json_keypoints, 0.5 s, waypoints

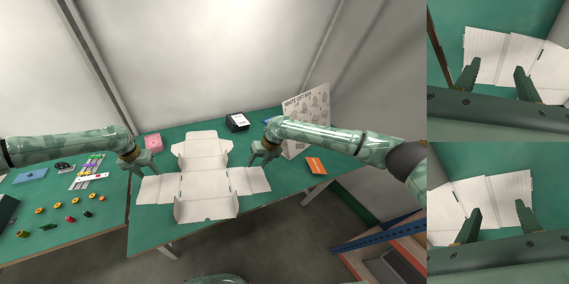R 512 -224 79, 0 19 -98, 2 -98 -19, 56. L 501 233 80, 0 -18 -98, 3 -98 18, 56. Base. Camera 152 -6 586, 71 -6 -70, -8 -100 0
{"right": {"points": [512.7, -246.7, 197.0, 511.5, -186.2, 86.6, 513.4, -260.8, 71.9]}, "left": {"points": [501.1, 254.6, 197.8, 502.3, 195.7, 86.6, 500.3, 270.5, 73.0]}, "base": [0.0, 0.0, 0.000]}

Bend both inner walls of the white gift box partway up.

{"right": {"points": [486.7, -274.1, 139.4, 485.8, -223.7, 24.1, 487.8, -299.3, 16.1]}, "left": {"points": [474.5, 281.3, 141.0, 474.4, 233.0, 24.8, 472.2, 308.7, 18.2]}, "base": [-0.2, 0.7, 0.000]}
